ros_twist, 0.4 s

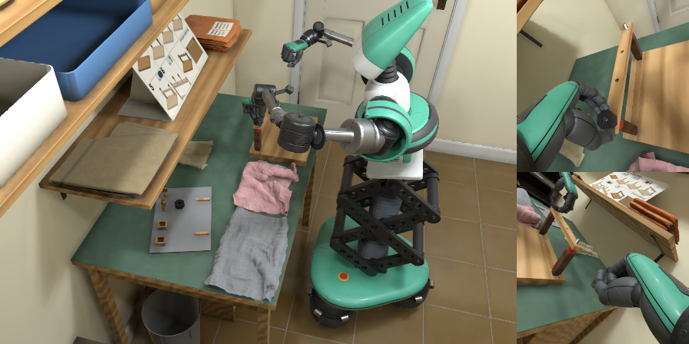R 477 -417 163, 31 41 -86, 53 68 51, 0, tips 35 65 102, 20 42 64, 5 40 64, -10 38 59, -22 37 55. L 504 2 174, 0 -1 -100, -57 82 -1, 29, tips 15 -24 125, 23 -68 125, 6 -67 125, -10 -43 56, -22 -41 51. Base. Camera 133 1469 1286, 18 -72 -67, -97 -25 0

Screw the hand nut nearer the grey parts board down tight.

right_twist: {linear: {x: 0.000, y: 0.000, z: 0.000}, angular: {x: 0.00, y: 0.00, z: 0.00}}
right_gripper: {position: 0.000}
right_thumb: {thumb_x: 0.000, thumb_y: 0.000, thumb_z: 0.000}
right_index: {index_x: 0.000, index_y: 0.000, index_z: 0.000}
right_middle: {middle_x: 0.000, middle_y: 0.000, middle_z: 0.000}
right_ring: {ring_x: 0.000, ring_y: 0.000, ring_z: 0.000}
right_little: {little_x: 0.000, little_y: 0.000, little_z: 0.000}
left_twist: {linear: {x: 0.001, y: 0.002, z: 0.000}, angular: {x: 0.00, y: 0.00, z: -0.32}}
left_gripper: {position: 0.014}
left_thumb: {thumb_x: 0.000, thumb_y: 0.000, thumb_z: 0.000}
left_index: {index_x: 0.000, index_y: 0.000, index_z: 0.000}
left_middle: {middle_x: 0.000, middle_y: 0.000, middle_z: 0.000}
left_ring: {ring_x: 0.000, ring_y: 0.000, ring_z: 0.000}
left_little: {little_x: 0.000, little_y: 0.000, little_z: 0.000}
cmd_vel: {linear: {x: 0.000, y: 0.000}, angular: {z: 0.000}}
